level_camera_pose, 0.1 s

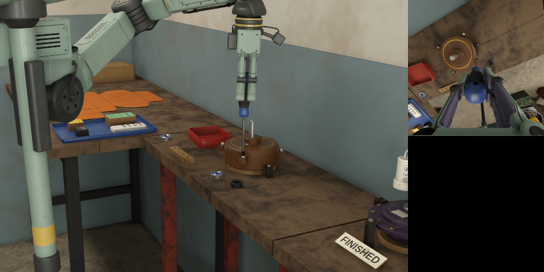R 98 266 1273, -2 100 2, 0 2 -100, 31. Base. Camera 1282, 0 28 96, 100 0 0
R525566568498600502500502400031 B500500500

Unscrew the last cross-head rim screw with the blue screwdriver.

R525567568497600500548502412022
